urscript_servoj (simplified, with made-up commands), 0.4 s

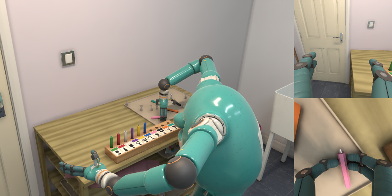R joints -5 95 -2 127 81 -69 -66, 292 -415 3, 0 1 -100, -24 97 1, 19, tips 0 -18 129, 12 18 131, -12 17 131. L joints 65 103 -83 115 -99 -34 -87, 536 332 204, 83 -55 -5, -55 -83 -6, 126, tips 0 75 145, 12 -74 147, -12 -74 147. Torso joints 454. Base. Camera 102 1246 977, 16 -88 -45, -98 -19 3
right: servoj([-0.0825, 1.6629, -0.0423, 2.2152, 1.4147, -1.1999, -1.1515])
right: rq_move(217)
right: set_thumb([0.000, -0.018, 0.129])
right: set_index([0.012, 0.018, 0.131])
right: set_middle([-0.012, 0.017, 0.131])
left: servoj([1.1371, 1.7917, -1.4443, 2.0008, -1.7278, -0.5978, -1.5251])
left: rq_move(0)
left: set_thumb([0.000, 0.075, 0.145])
left: set_index([0.012, -0.074, 0.147])
left: set_middle([-0.012, -0.074, 0.147])
set_torso([0.454])
set_base([0.000, 0.000, 0.0000])

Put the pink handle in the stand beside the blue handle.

right: servoj([-0.0893, 1.6635, -0.0404, 2.2164, 1.4101, -1.1959, -1.1507])
right: rq_move(233)
right: set_thumb([0.000, -0.017, 0.129])
right: set_index([0.012, 0.011, 0.130])
right: set_middle([-0.012, 0.013, 0.130])
left: servoj([1.1382, 1.7929, -1.4434, 2.0022, -1.7268, -0.5969, -1.5258])
